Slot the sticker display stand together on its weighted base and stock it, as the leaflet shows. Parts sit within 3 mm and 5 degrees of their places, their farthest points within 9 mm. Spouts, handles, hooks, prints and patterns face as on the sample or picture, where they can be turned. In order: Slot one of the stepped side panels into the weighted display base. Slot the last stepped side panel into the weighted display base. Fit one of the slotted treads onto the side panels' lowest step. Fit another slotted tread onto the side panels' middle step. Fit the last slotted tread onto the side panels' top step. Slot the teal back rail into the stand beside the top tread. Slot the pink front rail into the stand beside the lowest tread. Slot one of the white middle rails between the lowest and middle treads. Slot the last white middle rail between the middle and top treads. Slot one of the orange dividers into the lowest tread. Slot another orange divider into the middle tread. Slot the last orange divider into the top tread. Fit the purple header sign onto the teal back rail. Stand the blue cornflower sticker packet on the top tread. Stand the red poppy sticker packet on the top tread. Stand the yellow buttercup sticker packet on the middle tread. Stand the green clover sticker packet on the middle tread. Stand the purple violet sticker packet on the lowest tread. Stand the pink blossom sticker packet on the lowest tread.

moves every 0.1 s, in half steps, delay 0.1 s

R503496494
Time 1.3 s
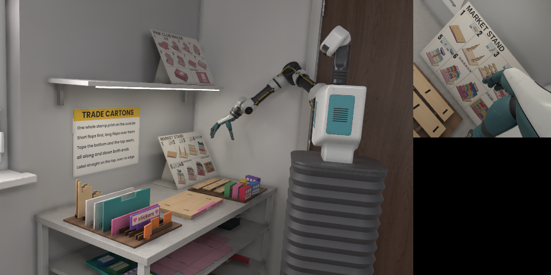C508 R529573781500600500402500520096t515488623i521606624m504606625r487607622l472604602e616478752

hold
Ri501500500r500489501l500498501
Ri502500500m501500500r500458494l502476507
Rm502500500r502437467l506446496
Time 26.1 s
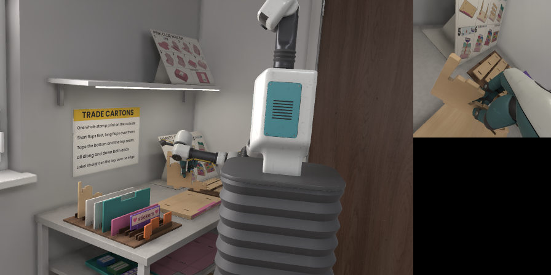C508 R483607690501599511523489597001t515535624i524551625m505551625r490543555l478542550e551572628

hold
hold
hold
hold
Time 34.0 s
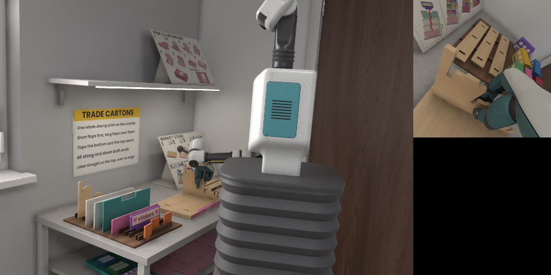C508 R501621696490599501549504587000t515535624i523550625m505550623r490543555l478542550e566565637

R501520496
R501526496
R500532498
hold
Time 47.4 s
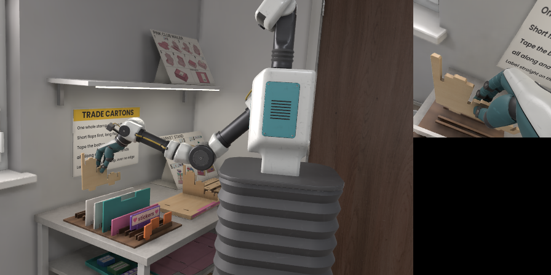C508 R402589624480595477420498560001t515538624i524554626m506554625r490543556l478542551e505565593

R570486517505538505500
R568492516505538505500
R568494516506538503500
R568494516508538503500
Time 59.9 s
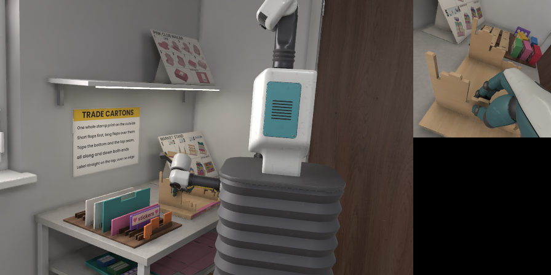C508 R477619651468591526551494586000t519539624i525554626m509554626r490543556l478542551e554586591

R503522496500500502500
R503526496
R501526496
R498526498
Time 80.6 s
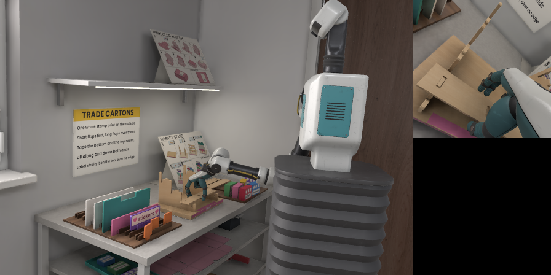C508 R498624662502600506414499551055t515511624i524582626m507582625r490540562l478539556e594584621

Rr500500502
Rr500500502l501500502
Rr500500502
Rr500500502l500500501
R500494498t500494500i500506499m500507500l500500501
R500482498t500482500i500518499m500519500
R502466500t500482500i500515500m500518500
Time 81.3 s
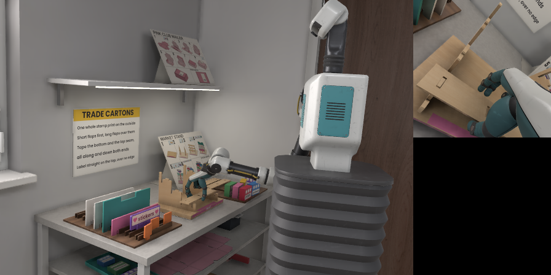C508 R498624662502600506414499551057t515511624i524583626m506583625r490540566l479539559e593584621

R504448503
R508436512i500503500
R524434537498500500500i500502500
R539440564
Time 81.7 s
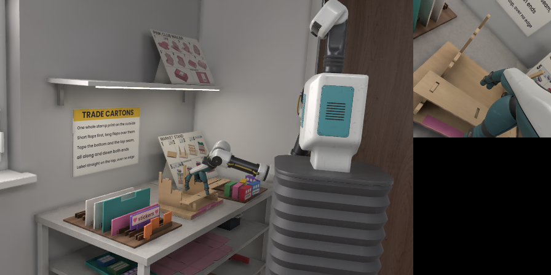C508 R499615663502600506414499551092t515493624i524599626m506600625r490540566l479539560e593584624

R549448580498500502500
R552452583
R556462585498500502500
R554472585
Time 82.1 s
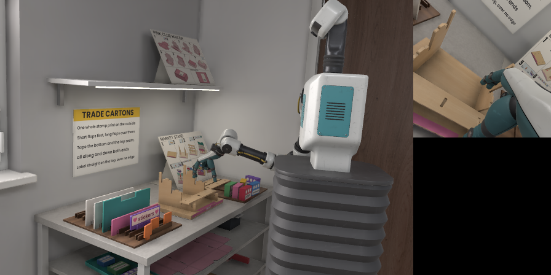C508 R508604679501600504414499551093t515493624i524601625m506601625r490540566l479539560e605575647

R553488587498500500500
R553502589498500502500
R555514591498500502500
R553522589
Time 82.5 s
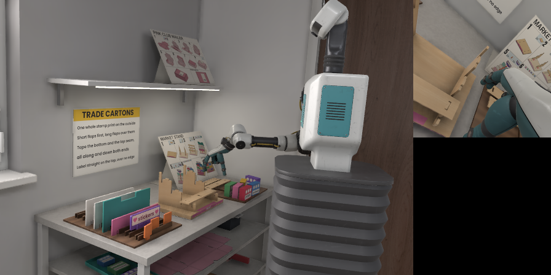C508 R519602697501600503414499551093t515493624i524601626m506601625r490540566l479539560e620551671

R552526586
R552528585498500502500
R550528582
R547524578
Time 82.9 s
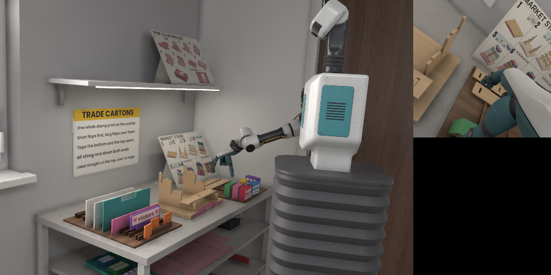C508 R530608716500600501414500550093t515493624i524601626m506601625r490540566l479539560e624532681

R536518559
R524510537500500500500
R512504514
hold
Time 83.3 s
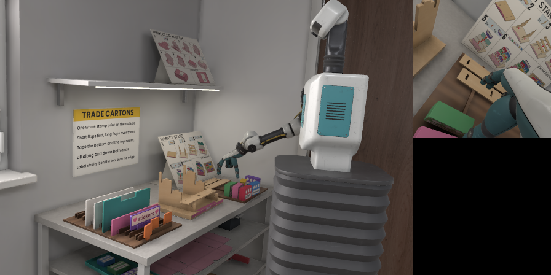C508 R538613730499600500414500550093t515493624i524601626m506601625r490540566l479539560e624532681

hold
hold
hold
hold
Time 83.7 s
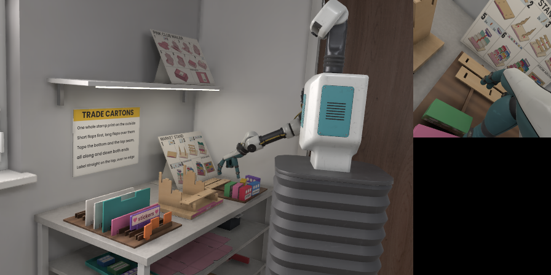C508 R538613730499600500414500550093t515493624i524601626m506601625r490540566l479539560e624532681

R501494496
hold
hold
hold
B502496500
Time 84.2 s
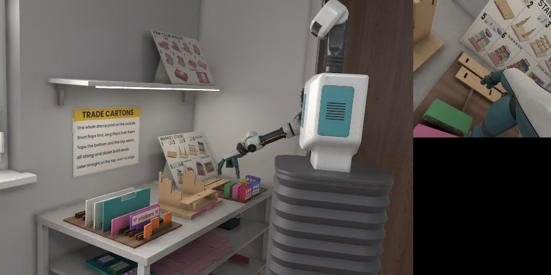C508 R538613730500600500414500550093t515493624i524601626m506601625r490540566l479539560e624532681

B507485500
B514471500
B518461500
B520457500
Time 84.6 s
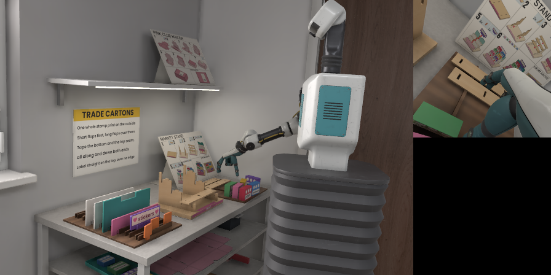C508 R537612737499600501414499551093t515493624i524601626m506601625r490540566l479539560e622532687

B517463500
B512475500
R503484482502498500500
hold
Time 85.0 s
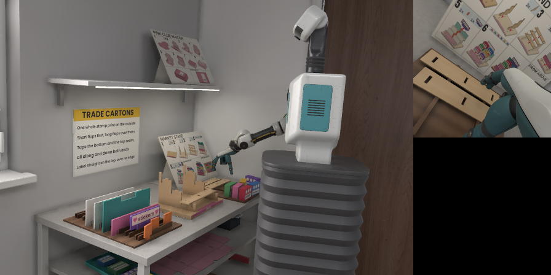C508 R531615756500600499414500550093t515493624i524601626m506601625r490540566l479539560e618532704

hold
hold
hold
hold
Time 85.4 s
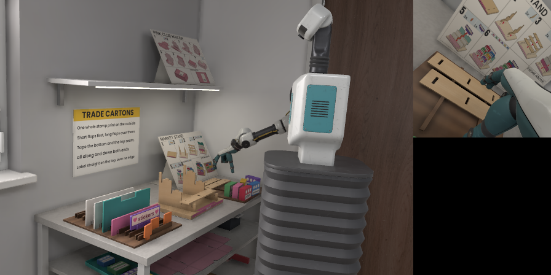C508 R532612751499600500413499550093t515493624i524601626m506601625r490540566l479539560e618531704

hold
hold
hold
hold
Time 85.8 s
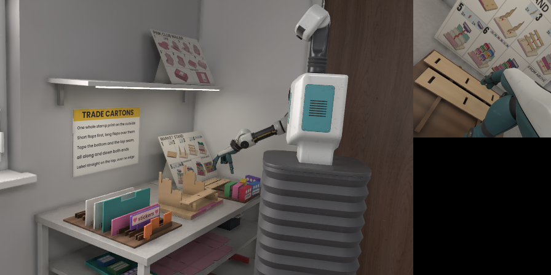C508 R532613753499600500413500550093t515493624i524601626m506601625r490540566l479539560e618531704

R503508494
R503526496
R501546494
R499556492
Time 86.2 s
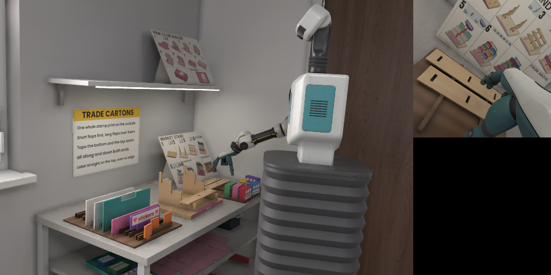C508 R532617753499600500413499550093t515493624i524601626m506601625r490540566l479539560e618536702

R498558489
R497552491
R499536494
R501520496
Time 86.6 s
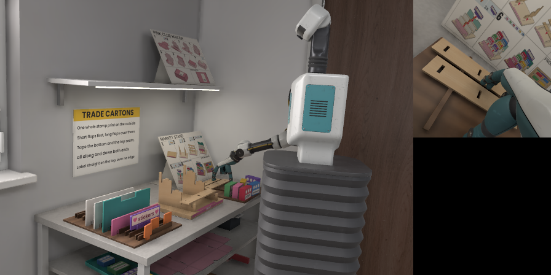C508 R532629751499600500413500550093t515493624i524601626m506601625r490540566l479539560e614550695

R503506496
R507498493
R510496492
R510496492
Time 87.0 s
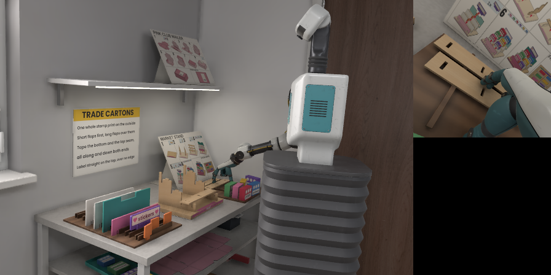C508 R533631751499600500413499550093t515493624i524601626m506601625r490540566l479539560e614553693

R510496492
R507496493
R505492495
R500490498
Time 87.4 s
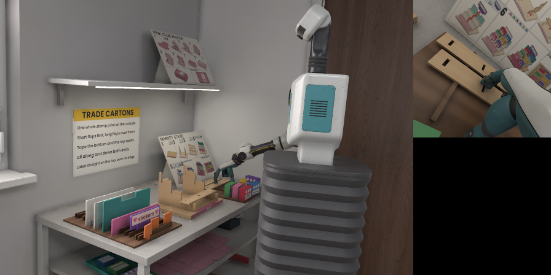C508 R535631750499600500413499550093t515493624i524601626m506601625r490540566l479539560e616551694

R489490502
R481492507
R483494505
hold
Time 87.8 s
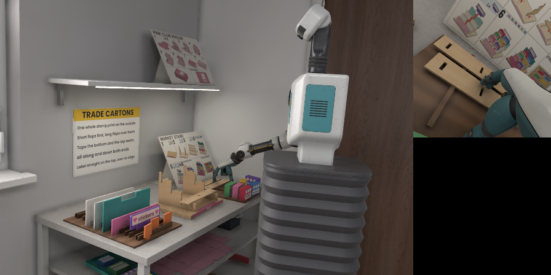C508 R533630751499600500413499550093t515493624i524601626m506601625r490540566l479539560e614552694

hold
hold
hold
hold
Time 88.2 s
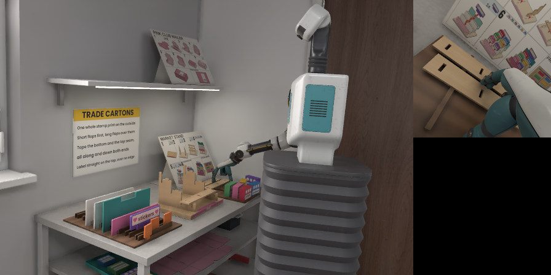C508 R532629751499600500413499550093t515493624i524601626m506601625r490540566l479539560e613552693

R500496500
hold
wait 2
R500500498
R500502498
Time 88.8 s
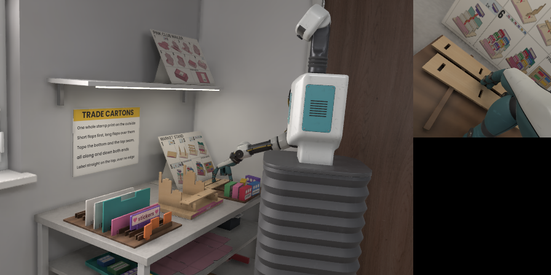C508 R532629752499600500413499550093t515493624i524601626m506601625r490540566l479539560e613552694

R500504498
R498504498
R503502496
R507500495
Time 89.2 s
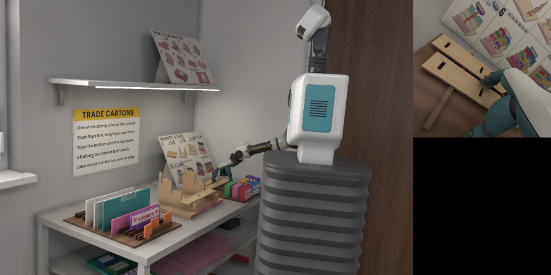C508 R532631752499600500413499550093t515493624i524601626m506601625r490540566l479539560e612553693

R510498492500500498500
R510498492
R510498492
R509498494m500498501
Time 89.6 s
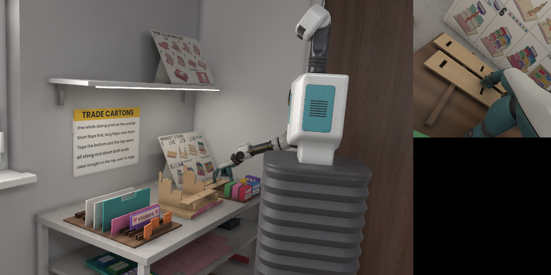C508 R534631751499600500413499550094t515493624i524601626m506603625r490540566l479539560e614552693

R505494493m500497501
R501490496
R489490504m500496500
R480492509m500499500
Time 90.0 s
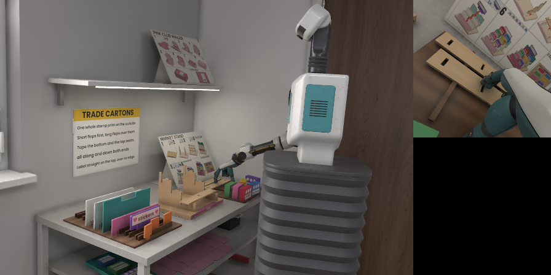C508 R535630751500600500413499550093t515493624i524601626m506601626r490540566l479539560e616551694

R485494505m500501500
hold
R498496498
hold
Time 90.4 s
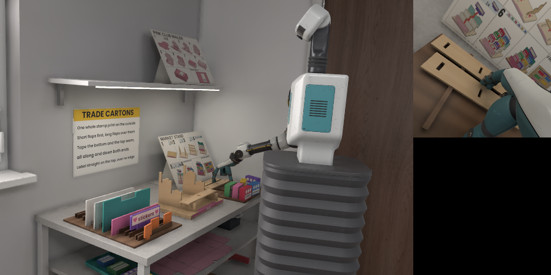C508 R532630752500600500413500550093t515493624i524601626m506600626r490540566l479539560e613552693

hold
R501498496
R501502496
R499504496
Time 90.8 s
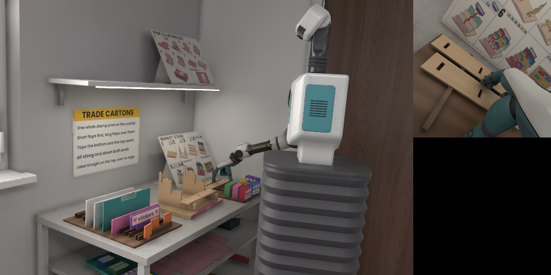C508 R532630752500600500413500550093t515493624i524601626m506600626r490540566l479539560e613553693

R499504496
R503502494
R507500495
R509498494
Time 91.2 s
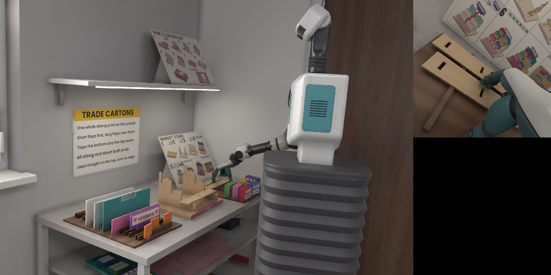C508 R532631752499600500413499550093t515493624i524601625m506602625r490540566l479539560e612554693

R510498492
R510498492m500498500
R510498492
R507494493
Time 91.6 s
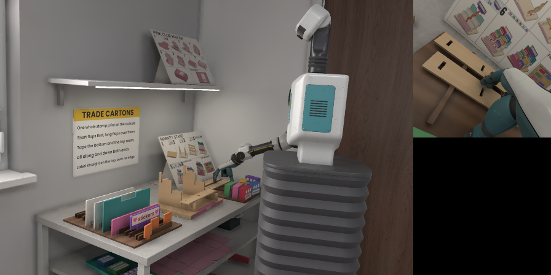C508 R534631751499600500413499550094t515493624i524601625m506602625r490540566l479539560e614552693

R501490496m500497500
R489490504
R480492509m500499500
R485494505m500501500
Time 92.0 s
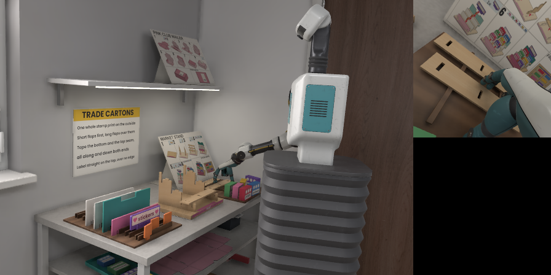C508 R534630751500600500413500550092t515493624i524601625m506600625r490540566l479539560e615552694

hold
hold
hold
R501504496500502500500
R501510494500504500500
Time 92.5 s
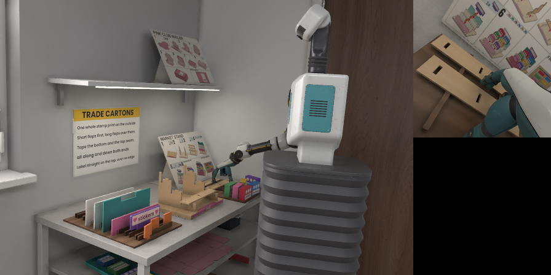C508 R532630752500600500413500550093t515493624i524601625m506600625r490540566l479539560e613553693

R501512494500504500500
R501510496t500505500i500495500m500495500
R500506498
R498500498t500504500i500496500m500495500
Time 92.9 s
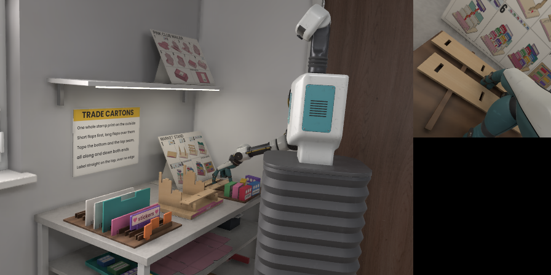C508 R532633752500600500414500552090t515494625i524599626m506599625r490540566l479539560e612555692

R498496500t500504500i500496500m500495500
R498496500t500504500i500496500m500495500
R498496500t500504500i500496500m500495500
R496496497t500504500i500496500m500495500
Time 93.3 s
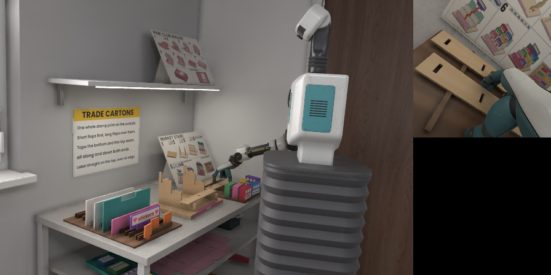C508 R532633752500600500414500552077t515500625i524593626m506592625r490540566l479539560e611556691

Rt500504500i500496500m500495500
R498496498t500504500i500496500m500495500
R498496500t500504500i500496500m500495500
Rt500504500i500496500m500495500
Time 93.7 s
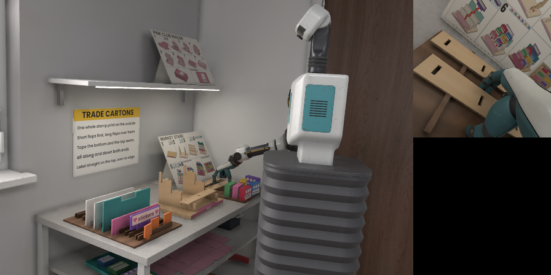C508 R532633752500600500414500552067t515505625i523588626m506586625r490540566l479539560e610556691

R496496499t500504500i500496500m500495500
Rt500504500i500496500m500495500
Rt500504500i500496500m500495500
R498496498t500504500i500495500m500495500
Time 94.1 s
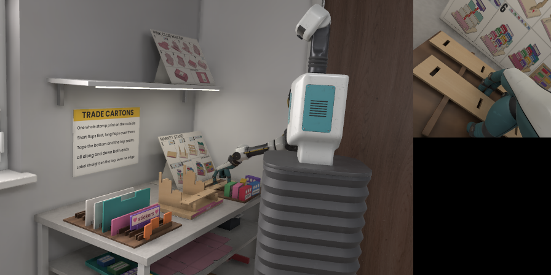C508 R531633753500600500414500552056t515510625i523583626m506580625r490540566l479539560e609556691

Rt500504500i500495500m500495500
R498496500t500504500i500495500m500495500
Rt500504500i500495500m500495500
Rt499500500i500494500m500495500
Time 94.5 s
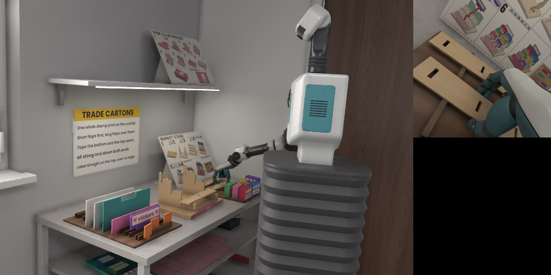C508 R531633753500600500414500552046t515515625i523577626m506574625r490540566l479539560e609557691

Ri500495500m500501500
Rt500506499i500498499m500498499
Rt501515498i500497499m500495498r500500498l500500498
Rt502522496i499493498m500491497r500500497l501500497
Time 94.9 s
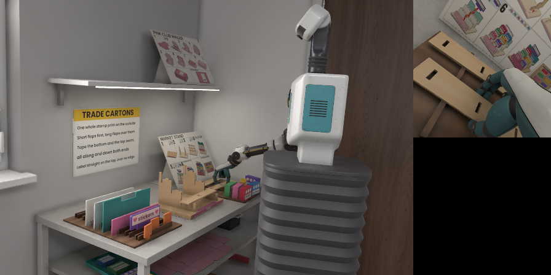C508 R531633753500600500414500552044t515514625i524573626m506573625r490540566l479539560e609557691

Rt502521496i499490498m500490497r500500497
R499494496t502521496i499489498m500489497r500500497l501501497
R499488496r500500497
R501478496r500500497l500500498
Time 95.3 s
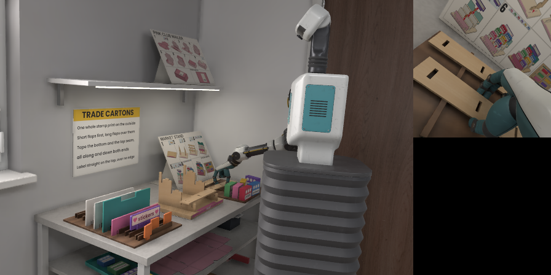C508 R531633753500600500414500552041t515517624i524573625m506572625r490540562l479540556e609557691

R500468498r500500497l500500498
R500462498
R500464498r500501497l500501498
R501468496
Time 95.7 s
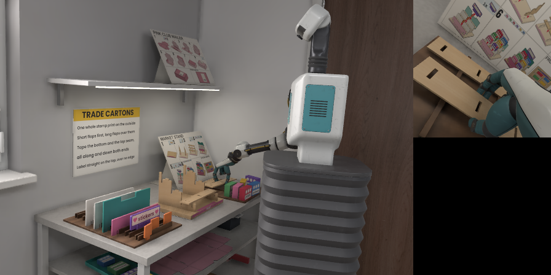C508 R531628753500600500414500552041t515517624i524573625m506572625r490540559l479540554e611553693

R499480496
R498490498r500501499l500501499
hold
R500496498
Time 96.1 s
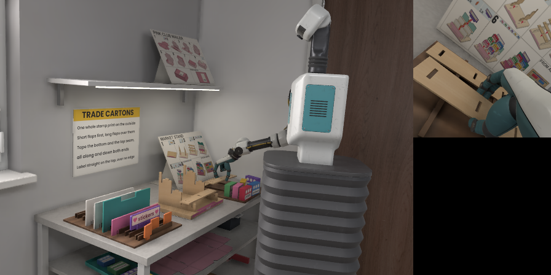C508 R530625753500600500414500552041t515517624i524573625m506572625r490541557l478541552e613550695

R499494496r499501499l500500499
R490486490500494500500
R479474482500484500500
R464458473502474500500
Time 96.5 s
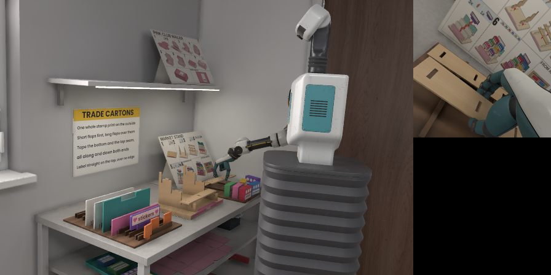C508 R529623752500600500413500549041t515516624i524573625m506572625r490542556l478542551e613549696

R455448468500466498500
R449440465500462500500
R448438460500462500500
R447436456500464500500
